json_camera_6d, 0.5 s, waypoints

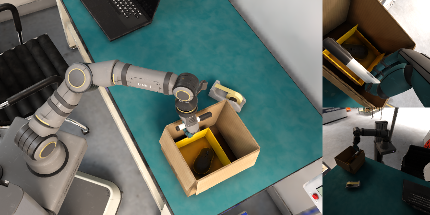R 82 58 1131, -21 11 97, 39 92 -3, 11, tips 12 27 104, 17 51 105, 3 52 105. Camera 1238, 7 -47 -88
{"arm": {"position": [0.082, 0.058, 1.131], "rotation": [0.898, -0.369, 0.238, 0.386, 0.922, -0.025], "gripper": 0.011, "thumb": [0.012, 0.027, 0.104], "index": [0.017, 0.051, 0.105], "middle": [0.003, 0.052, 0.105]}}

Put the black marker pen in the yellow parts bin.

{"arm": {"position": [0.099, 0.121, 1.185], "rotation": [0.906, -0.322, 0.273, 0.328, 0.944, 0.027], "gripper": 0.000, "thumb": [0.013, 0.043, 0.098], "index": [0.017, 0.041, 0.101], "middle": [0.004, 0.046, 0.103]}}
